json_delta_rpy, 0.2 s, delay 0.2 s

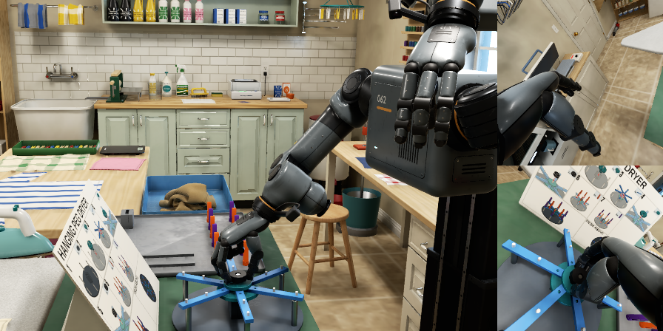R 473 -20 97, -1 3 -100, 97 -22 -2, 29, tips 15 25 123, 26 70 125, 6 71 124, -13 42 57. L 362 397 481, -1 0 -100, -73 -69 0, 96, tips 17 13 122, 29 -106 123, 6 -107 125, -18 -107 121. Base. Camera 808 1005 605, -31 -92 -24, -95 32 2

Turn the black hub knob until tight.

{"right": {"position": {"x": 0.4, "y": -1.0, "z": 0.2}, "grip": 0.35, "thumb": {"thumb_x": 0.1, "thumb_y": -3.7, "thumb_z": 0.3}, "index": {"index_x": 0.0, "index_y": 1.6, "index_z": 0.0}, "middle": {"middle_x": 0.0, "middle_y": 1.5, "middle_z": 0.0}}}
